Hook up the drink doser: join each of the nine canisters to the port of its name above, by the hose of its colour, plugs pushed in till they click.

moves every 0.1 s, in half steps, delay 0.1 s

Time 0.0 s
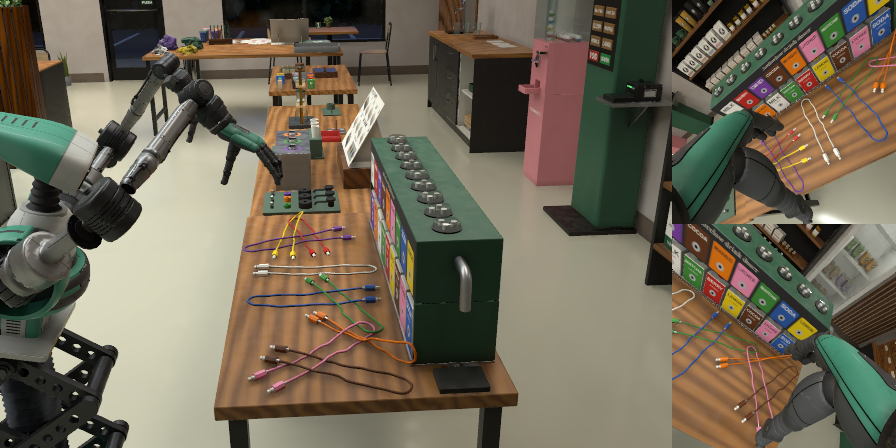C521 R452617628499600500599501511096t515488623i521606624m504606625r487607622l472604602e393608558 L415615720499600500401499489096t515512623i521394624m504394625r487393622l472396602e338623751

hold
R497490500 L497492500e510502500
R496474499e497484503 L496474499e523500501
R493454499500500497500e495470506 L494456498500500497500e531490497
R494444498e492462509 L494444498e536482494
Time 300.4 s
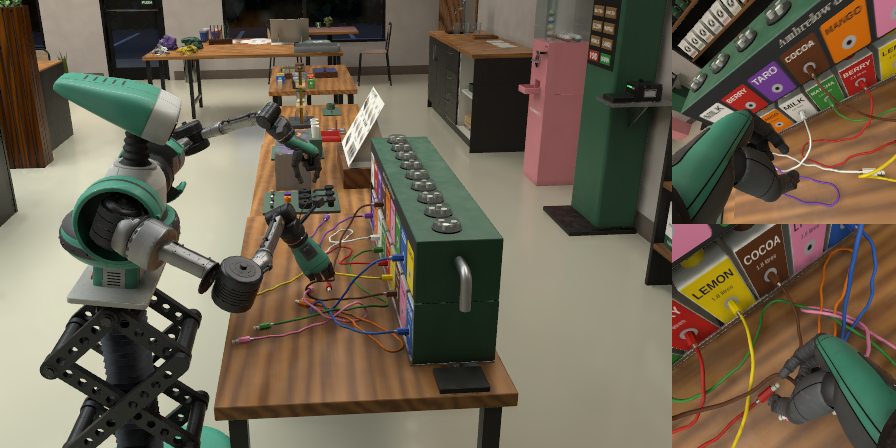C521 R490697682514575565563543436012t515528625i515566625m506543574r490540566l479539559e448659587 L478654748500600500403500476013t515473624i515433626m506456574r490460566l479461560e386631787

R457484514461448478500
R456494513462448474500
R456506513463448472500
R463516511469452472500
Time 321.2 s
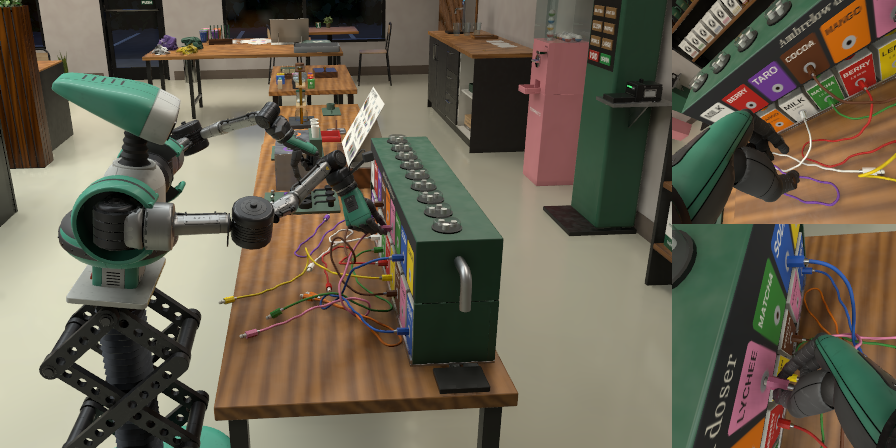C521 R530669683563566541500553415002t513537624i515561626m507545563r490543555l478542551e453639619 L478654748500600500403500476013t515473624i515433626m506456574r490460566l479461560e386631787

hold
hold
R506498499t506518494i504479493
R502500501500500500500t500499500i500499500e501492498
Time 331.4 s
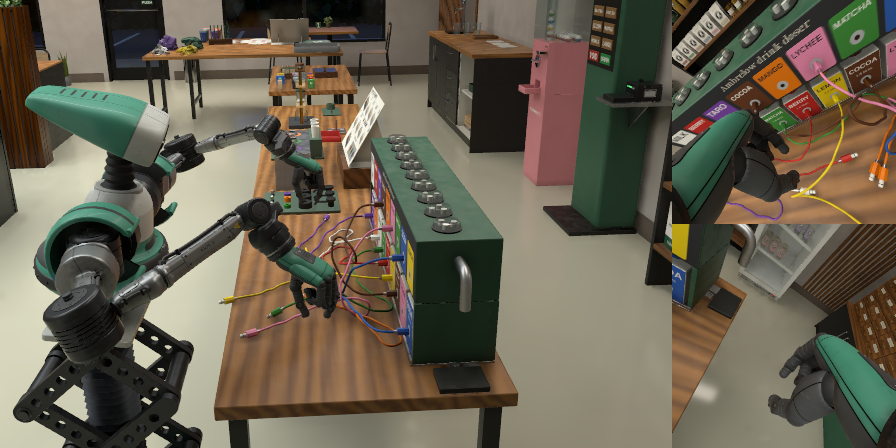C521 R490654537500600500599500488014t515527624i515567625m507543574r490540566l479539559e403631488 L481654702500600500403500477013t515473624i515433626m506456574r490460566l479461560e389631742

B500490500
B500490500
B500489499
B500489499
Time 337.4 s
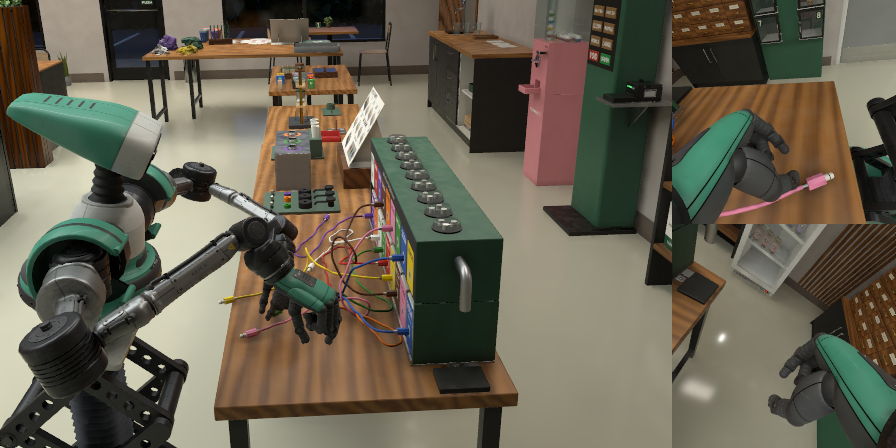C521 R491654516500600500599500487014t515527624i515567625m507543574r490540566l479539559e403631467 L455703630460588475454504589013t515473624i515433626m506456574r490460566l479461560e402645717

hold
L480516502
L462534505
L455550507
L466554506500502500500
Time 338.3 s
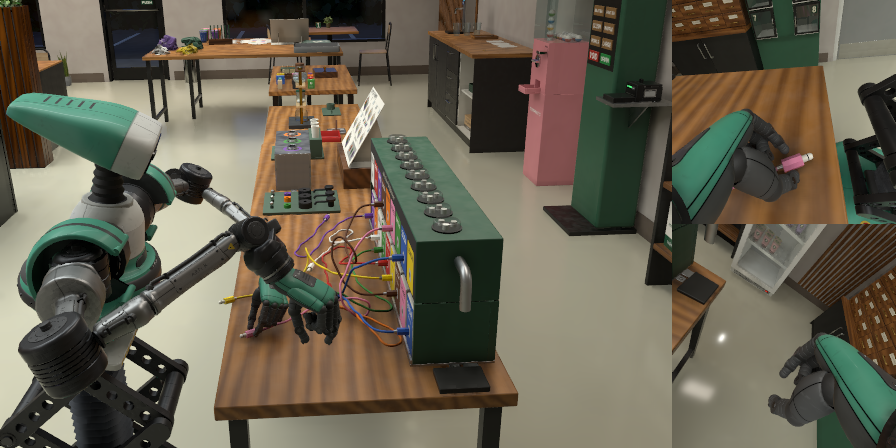C521 R491654515500600500599500487014t515527624i515567625m507543574r490540566l479539559e403631467 L447716632459588476454503589013t515473624i515433626m506456574r490460566l479461560e399647717

L497514500t499498500i500504500
Lt498496500i500506500
Li500506500
Li500507499
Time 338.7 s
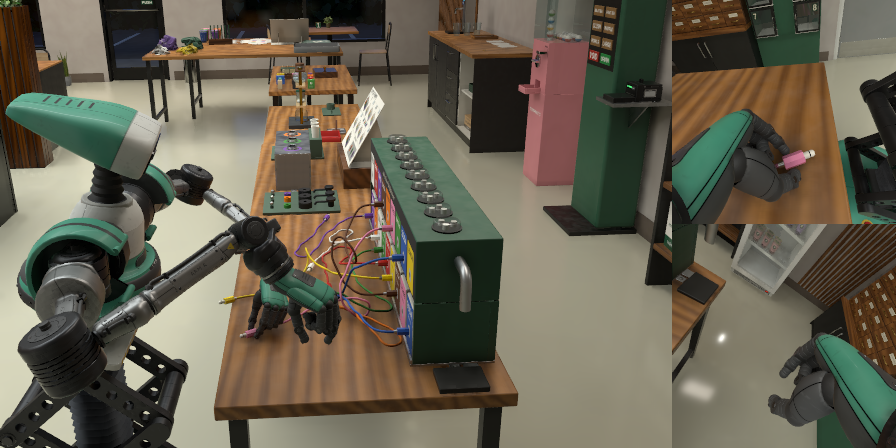C521 R490654516500600500599500487014t515527624i515567625m507543574r490540566l479539559e403631467 L448716632460588476454503589011t518472624i516436626m506456574r490460566l479461560e399647717

Lt497496500i500507499
Li501506500
Lt497499500i500501500
Lt498488497i502511496m500500498r500500499l500500498
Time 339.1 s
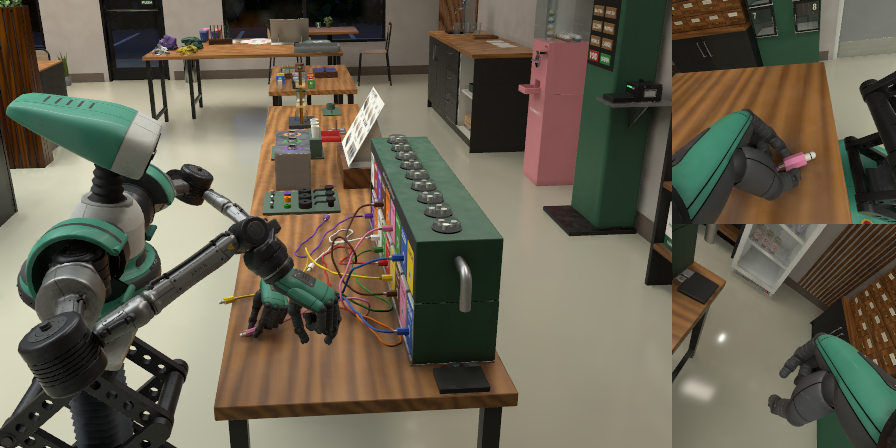C521 R490654516500600500599500487014t515527624i515567625m507543574r490540566l479539559e403631467 L448716632460588476454503589007t518471625i516442626m506456574r490460566l479461560e399647717

L495514496t499477492i504522490m500500497r500500497
Lt501469487i506528485l501500497
Lt500471488m500500497r500500497
Lt500470488i506528486m500500497r500500497l501499497
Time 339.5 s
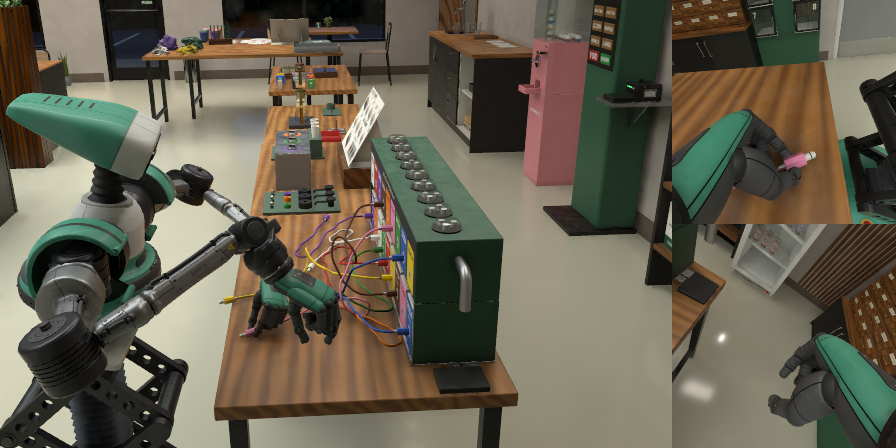C521 R490654515500600500599500487014t515527624i515567625m507543574r490540566l479539559e403631467 L448717632460588476454503589004t519469624i516444625m506456571r490460563l479461557e399647717

Lm500500497
Lm500500497r500500497l500500498
Lm500500497r500500497l500500498
hold
Lm500500497r500499497l500499498
hold
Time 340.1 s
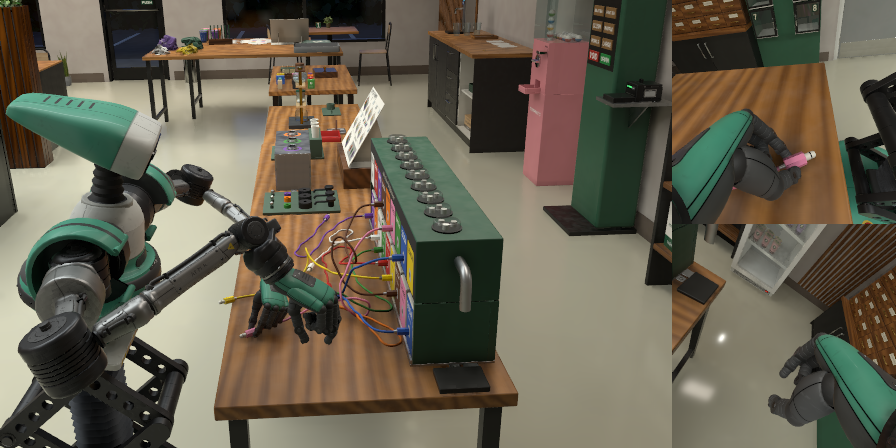C521 R490654515500600500599500487014t515527624i515567625m507543574r490540566l479539559e403631467 L448716632460588476454503589004t519469624i516444625m506456566r490459558l479460553e399647717

hold
L499488494500498500500t499470488m500499498r500499499l500499498
L506466487500492500500
L523448472502474501500t499474490i505525487m500499498r499499499
L535448461503454503500t499483495i504519492r499499499
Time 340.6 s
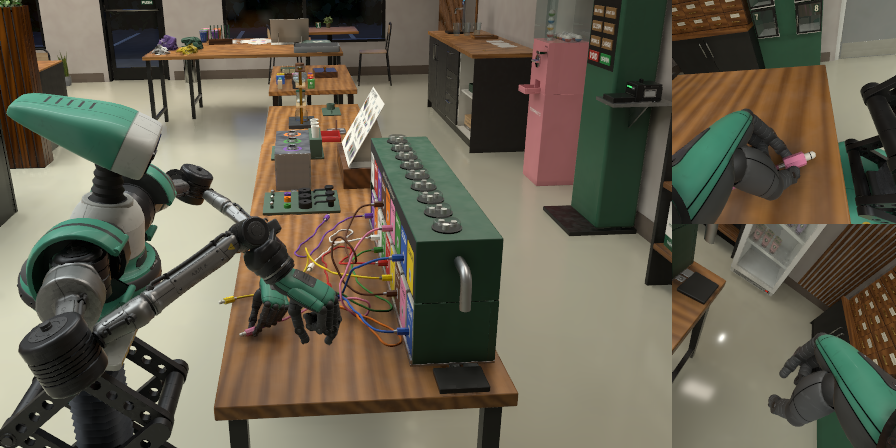C521 R491654515500600500599500487014t515527624i515567625m507543574r490540566l479539559e403631467 L449713630461588475451503587004t518469624i516443625m507455564r490458557l478459551e399646718

L544452453505442504500t498488497i502514495
L549458450503438505500t499486496i501515494r500499499e521488497
L551464451502438504500t502482494i498518492
L553468455502438504500t503478492i503521490
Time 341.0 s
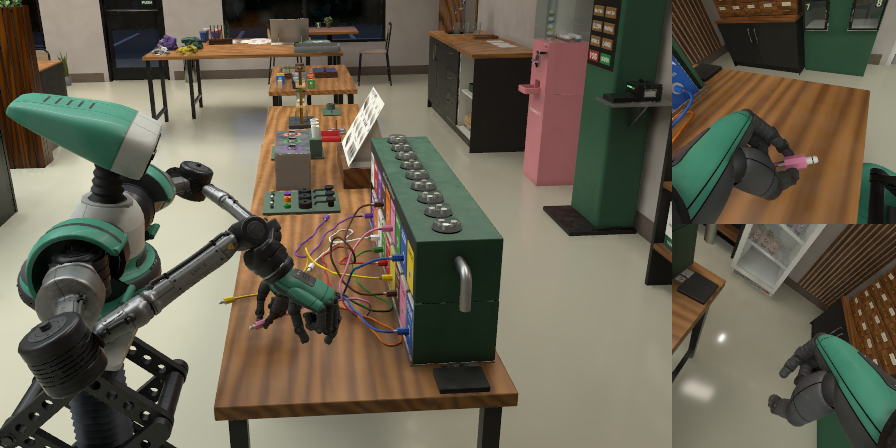C521 R490654515500600500599500487014t515527624i515567625m507543574r490540566l479539559e403631467 L458704620470588464421499561006t516470624i517443625m507455563r490457556l478458551e402644717

L552472460501438506500t503476491i504524489
L553474464501436506500t503473490i504526487
L553478471499436504500t503470488i506528485
L552482475499436504500t502471488
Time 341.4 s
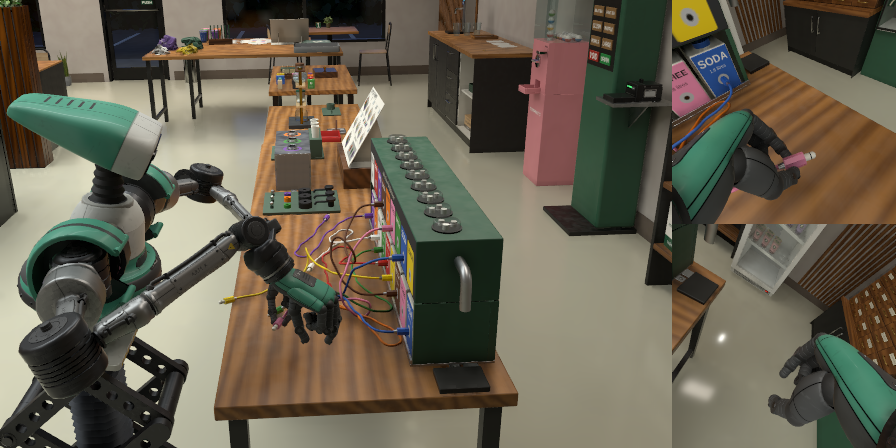C521 R491654515500600500599500487014t515527624i515567625m507543574r490540566l479539559e403631467 L470697611487588454402495518005t518469624i516444625m507455563r490457556l478458550e411647712

L551488482499436504500
L550492490499436504500e556522461
L547498500498436506500e552518460
L545500506498438506500
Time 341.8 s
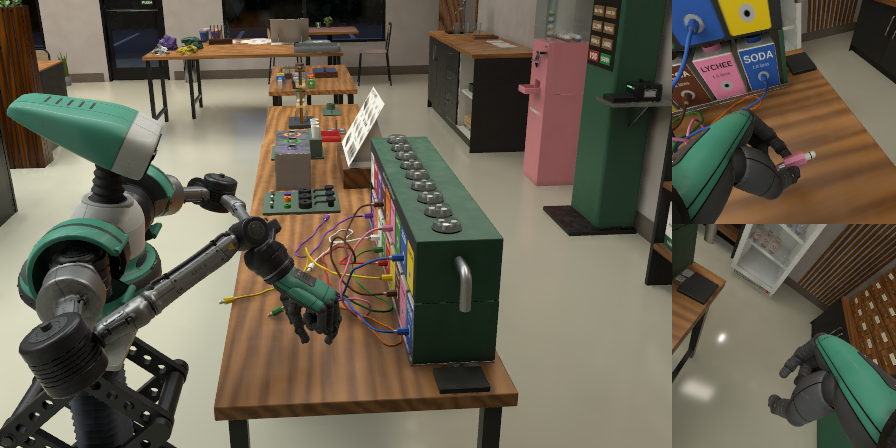C521 R491654515500600500599500487014t515527624i515567625m507543574r490540566l479539559e403631467 L480696609503587451402492480004t518469624i516443625m507455563r490457556l478458550e422652705

L545502514498438506500
L543504520496438505500
L541506529496438505500t501475490i505526487
L540508533496438505500t502473489i506527486e529512465
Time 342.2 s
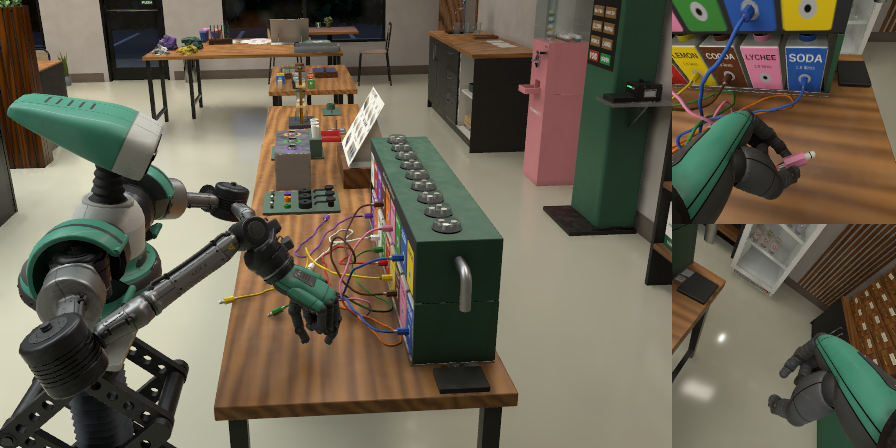C521 R491654515500600500599500487014t515527624i515567625m507543574r490540566l479539559e403631467 L491696613522587455423487437004t518469624i516443625m507455563r490457556l478458550e429656697

L543508539497438503500t501480493i504521491e528510466
L542508543496438502500t500485495i503516493e525510466
L543512549496438502500t499488496i502513495e520512470
L544512550496438502500
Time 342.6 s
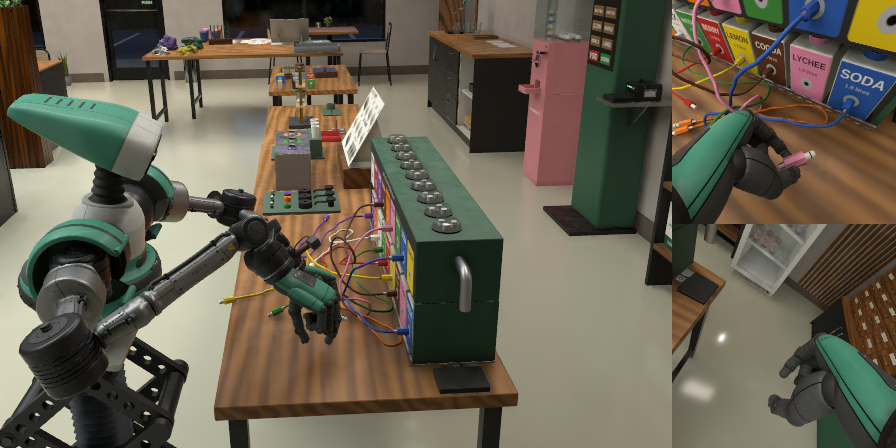C521 R491654515500600500599500487014t515527624i515567625m507543574r490540566l479539559e403631467 L499698620536586464452484414005t519469624i516443625m507455563r490457556l478458550e434658691

L547514552494438501500
L552516553494440501500t500487497
L562520551494448501500
L571522540497460500500e525500461
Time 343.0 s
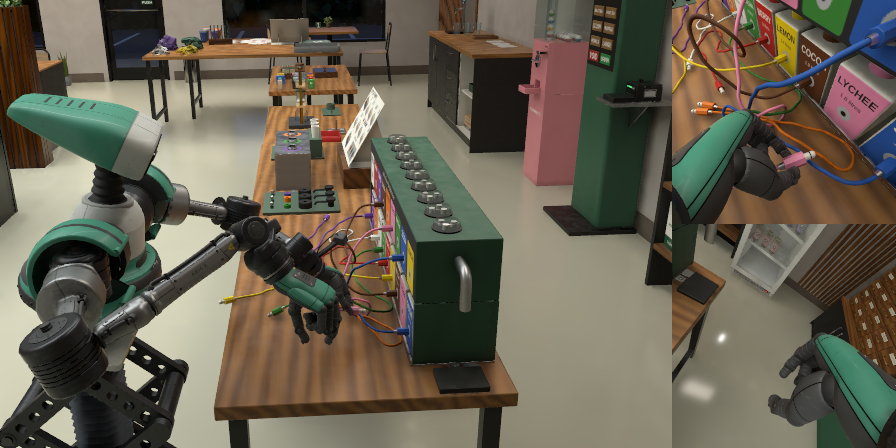C521 R491654515500600500599500487014t515527624i515567625m507543574r490540566l479539559e403631467 L510701631548585479492480402006t518470624i516443625m507455563r490457556l478458550e437661684

L570524522498478499500t501484495i503516494e525496461
L562520507t501480493i504519492e521496463
L537512499t501477492i504522490
L514504499t501475490i503525487
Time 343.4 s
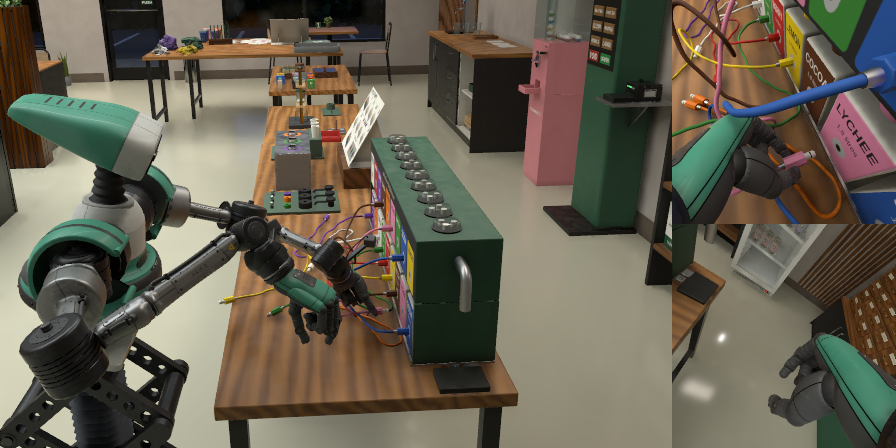C521 R491654515500600500599500487014t515527624i515567625m507543574r490540566l479539559e403631467 L523706636550585485506479402005t519469624i520443626m507455563r490457556l478458550e441660677

Lt501477491i500524488
Lt501485495i500516493
L500498500500500500500t501488496i501513495
L506498499
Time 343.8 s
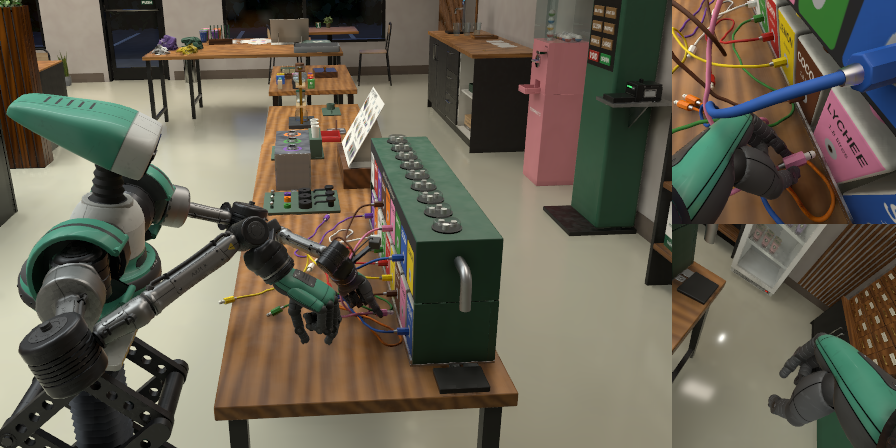C521 R491654516500600500599500487014t515527624i515567625m507543574r490540566l479539559e403631467 L524706635551585485506479402005t519469624i516443625m507455563r490457556l478458550e441660676

L518494500
L526494500
L526496500
L519500503
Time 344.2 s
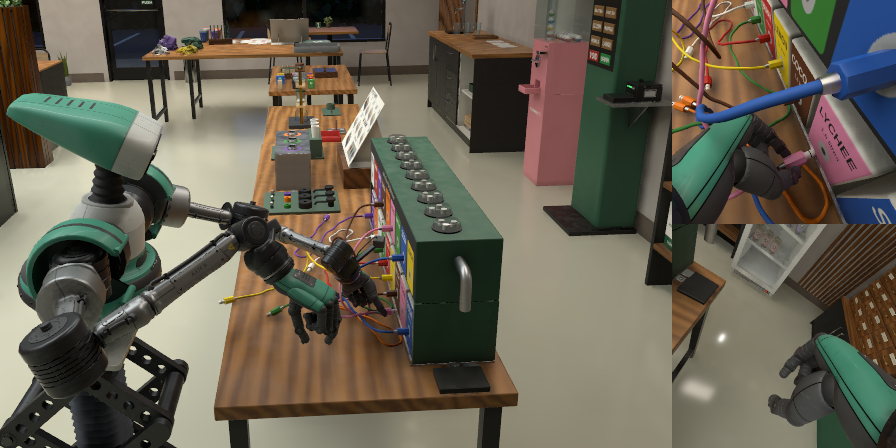C521 R491654515500600500599500487014t515527624i515567625m507543574r490540566l479539559e403631467 L528705636550585485506479402005t519469624i516443625m507455563r490457556l478458550e443659674

L514498502
L510498500
Lt499486496i502514495
Lt500483495i503518493
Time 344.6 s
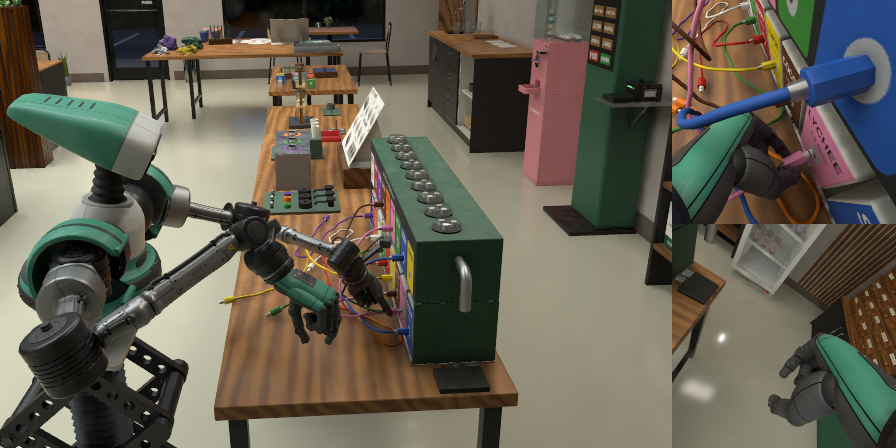C521 R490654515500600500599500487014t515527624i515567625m507543574r490540566l479539559e403631467 L530705636550585485506480402005t519469624i516443625m507455563r490457556l478458550e443659672

Lt501480493i504521491
Lt501477492i505524489
Lt502473489i506528486
L499498502t502471488i506529485
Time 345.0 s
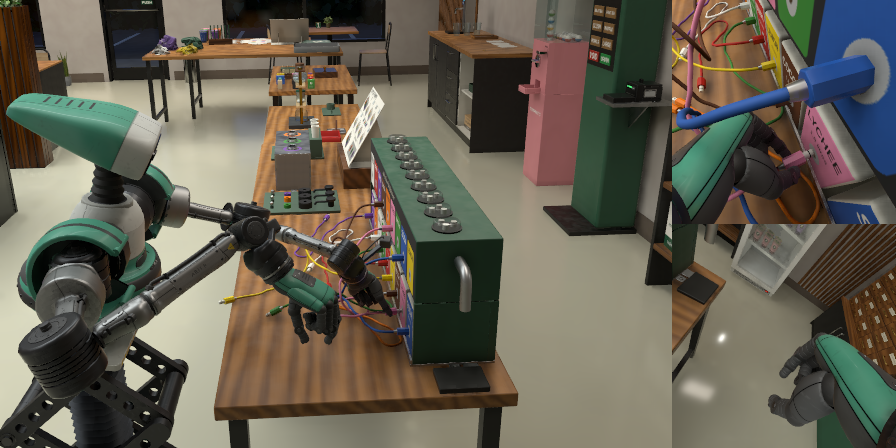C521 R490654515500600500599500487014t515527624i515567625m507543574r490540566l479539559e403631467 L530705636550585485506480402005t519469624i516443625m507455563r490457556l478458550e443659672

L492498501
L487500500
L484500500t500478492i505524489
L487500500t499486496i503516494
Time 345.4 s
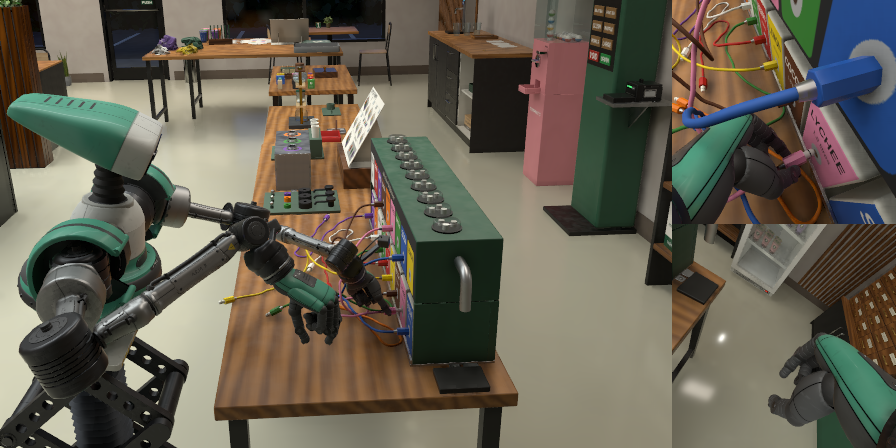C521 R491654515500600500599500487014t515527624i515567625m507543574r490540566l479539559e403631467 L528705636551585485506479402004t520468624i516443625m507455563r490457556l478458550e443660674

Lt498489497i502514495
Lt499488497
hold
hold
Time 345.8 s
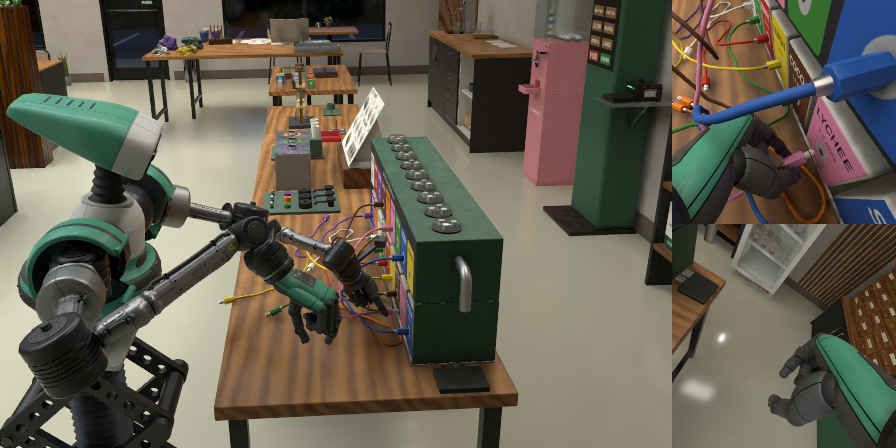C521 R491654515500600500599500487014t515527624i515567625m507543574r490540566l479539559e403631467 L527705636551585485506479402006t519470624i516443625m507455563r490457556l478458550e442660674

L505496497
L511494496
L514494496
L511498499
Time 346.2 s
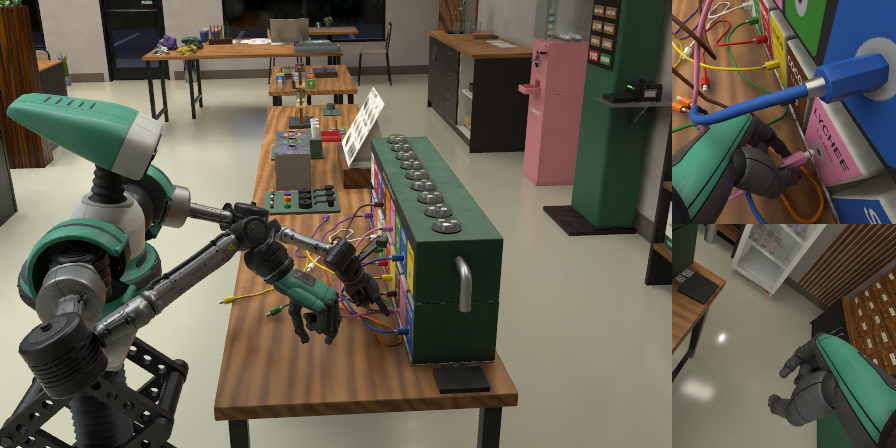C521 R491654515500600500599500487014t515527624i515567625m507543574r490540566l479539559e403631467 L528705635551585485506479402006t519470624i516443625m507455563r490457556l478458550e443659673

L508500499
L507500501
L504498501
L503498500
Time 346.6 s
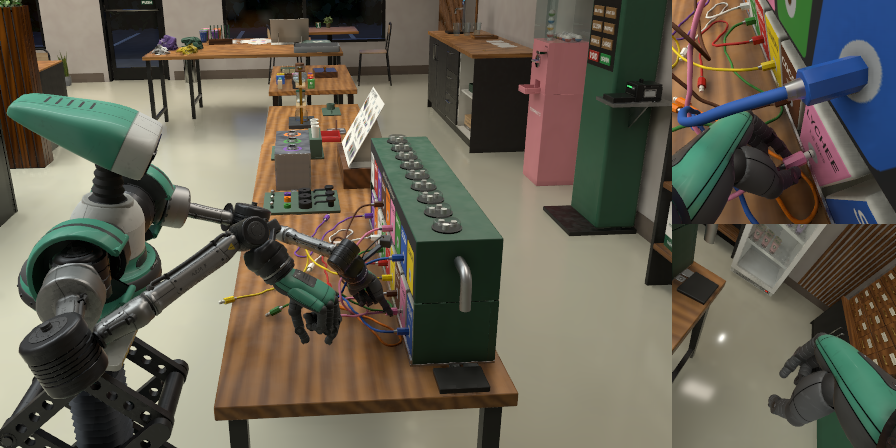C521 R491654515500600500599500487014t515527624i515567625m507543574r490540566l479539559e403631467 L530705635550585485506480402006t519470624i516443625m507455563r490457556l478458550e444659672

hold
hold
hold
L502502504500510497500t499485495i503515494
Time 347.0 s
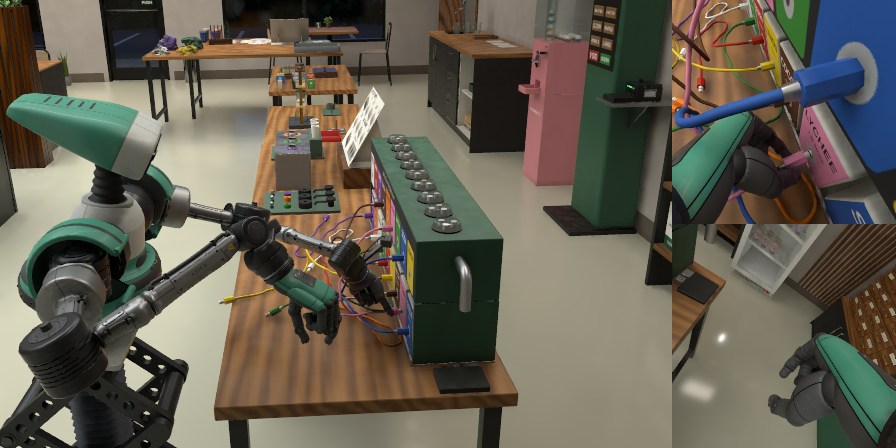C521 R491654515500600500599500487014t515527624i515567625m507543574r490540566l479539559e403631467 L530705635551585485505479402006t519469624i516443625m507455563r490457556l478458550e444659672

L504504508501518496500e492496525
L506504508501516496500t499483495i503517493
L509502505501510498500t500480493i503520491
L512502502500500500500t501476491i504523489
